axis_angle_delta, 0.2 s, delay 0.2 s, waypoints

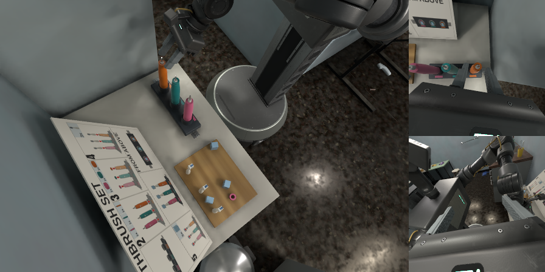R 351 -138 1288, -29 89 -35, 96 29 -5, 110. L 582 33 959, 57 -6 -82, -10 -99 0, 38. Base. Camera 754 425 1500, -27 -24 -93, -87 49 12

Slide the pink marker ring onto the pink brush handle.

right position: -0.1 0.0 0.0
left position: -3.3 5.2 1.5; rotation: 0.63 0.75 0.20 0.1; gripper: 3.5
base: -0.1 0.0 0.0
